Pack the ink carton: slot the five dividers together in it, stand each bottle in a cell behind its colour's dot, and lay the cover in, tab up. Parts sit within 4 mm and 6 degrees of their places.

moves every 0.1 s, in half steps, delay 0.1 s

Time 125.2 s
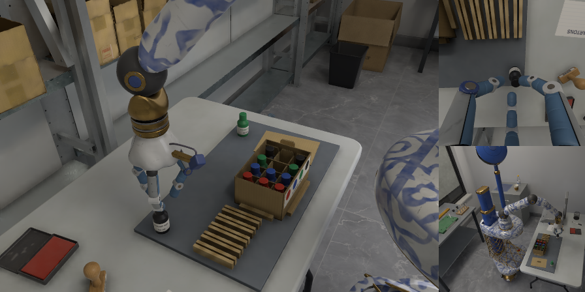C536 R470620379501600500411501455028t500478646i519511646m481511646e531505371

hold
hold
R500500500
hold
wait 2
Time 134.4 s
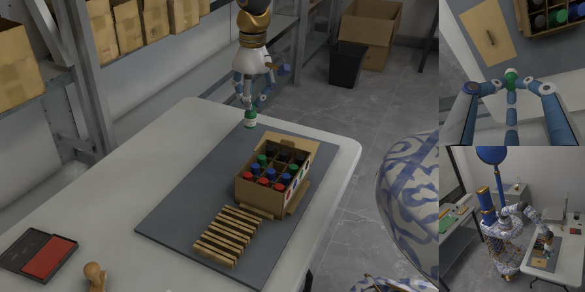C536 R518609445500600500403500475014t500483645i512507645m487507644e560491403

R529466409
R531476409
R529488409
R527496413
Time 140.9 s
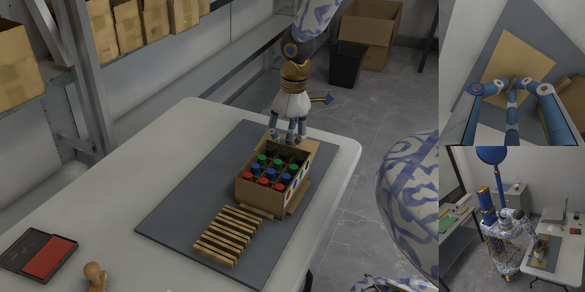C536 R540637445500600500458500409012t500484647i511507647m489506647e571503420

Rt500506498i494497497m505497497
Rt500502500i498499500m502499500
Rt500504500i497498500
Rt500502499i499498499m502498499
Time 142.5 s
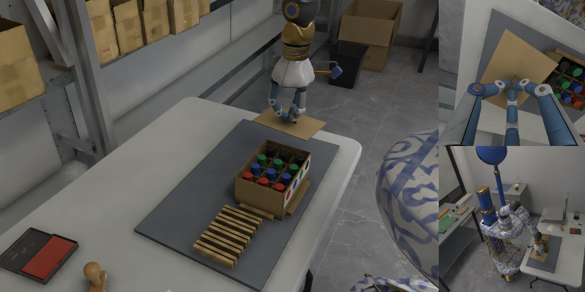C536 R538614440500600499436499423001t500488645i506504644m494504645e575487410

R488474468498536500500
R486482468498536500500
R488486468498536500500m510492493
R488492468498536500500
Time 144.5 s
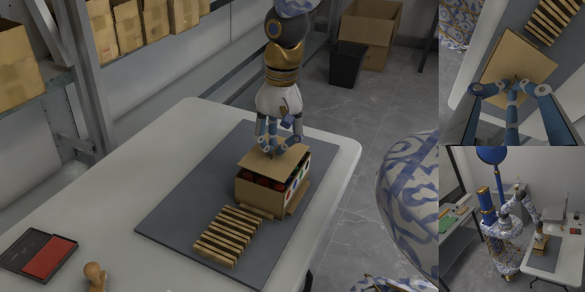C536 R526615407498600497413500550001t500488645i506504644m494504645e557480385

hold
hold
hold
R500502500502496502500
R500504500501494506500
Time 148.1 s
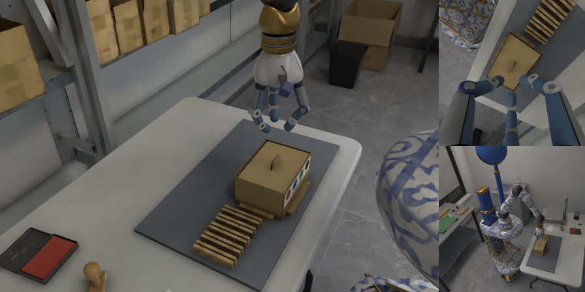C536 R526596407504600498412504548031t500476646i521512647m480511647e565471375

hold
hold
hold
hold
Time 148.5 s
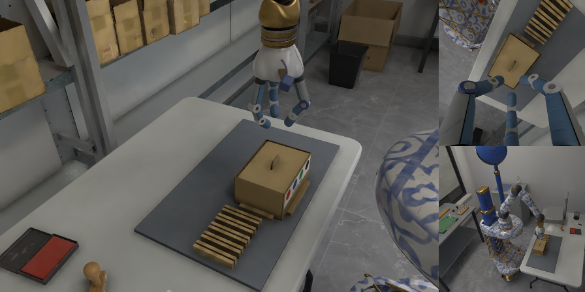C536 R526595407505600498412505548031t500476646i521512647m480511647e565471374

hold
hold
hold
hold
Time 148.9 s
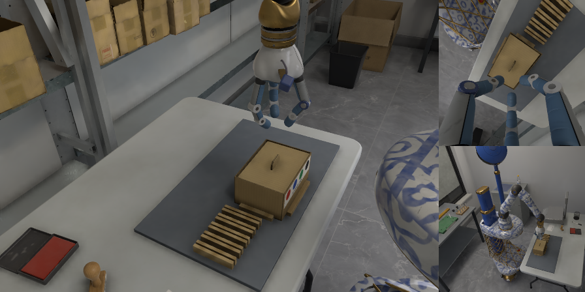C536 R526595407505600498412505548031t500476646i521512647m480511647e565471374

hold
hold
hold
hold
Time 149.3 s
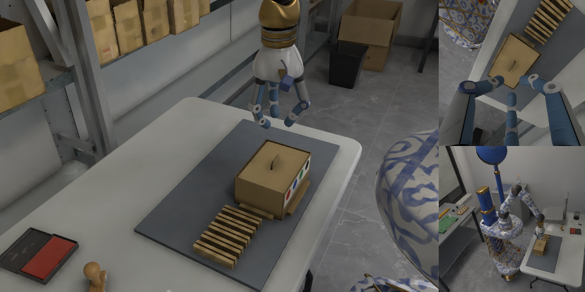C536 R526595407505600498412505548031t500476646i521512647m480511647e565471374

done
